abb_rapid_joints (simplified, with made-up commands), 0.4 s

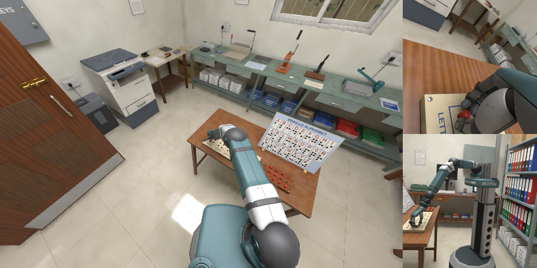R joints -21 81 62 -1 0, 703 269 42, 0 0 -100, 93 36 0, 17, tips 15 30 124, 22 63 126, 4 63 125. Torso joints 795. Base. Camera 15 190 962, 62 14 -78, 22 -98 0
MoveAbsJ [-21.4,81.3,62.2,-0.7,0.4], v10, fine, tool0;
g_MoveTo 17.2;
Set_thumb [15.0,30.5,123.9];
Set_index [21.7,62.6,125.7];
Set_middle [3.8,62.7,124.7];
Set_torso [795.2];
Set_base [0.0,0.0,0.0];

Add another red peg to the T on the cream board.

MoveAbsJ [-21.2,76.1,67.3,-0.6,0.2], v80, fine, tool0;
g_MoveTo 18.4;
Set_thumb [15.1,30.0,123.9];
Set_index [20.7,63.6,125.7];
Set_middle [3.8,62.9,124.6];
